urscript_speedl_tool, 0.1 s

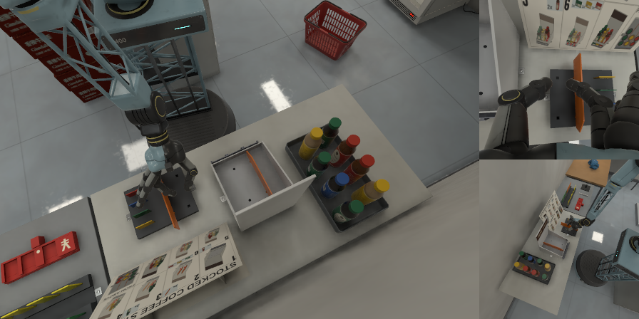R -230 763 214, 15 82 -56, -92 -9 -37, 25, tips 0 -25 176, 30 124 157, 0 23 178, -30 124 157. Base. Camera 902, -4 93 38, 100 4 0

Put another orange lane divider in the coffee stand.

speedl(in_tool([-0.047, 0.189, 0.003, 0.02, -0.05, 0.00]), a=5)
rq_move(212)
set_thumb([0.000, 0.000, 0.000])
set_index([0.000, 0.000, 0.000])
set_middle([0.000, 0.000, 0.000])
set_ring([0.000, 0.000, 0.000])
set_base([0.000, 0.000, 0.00])
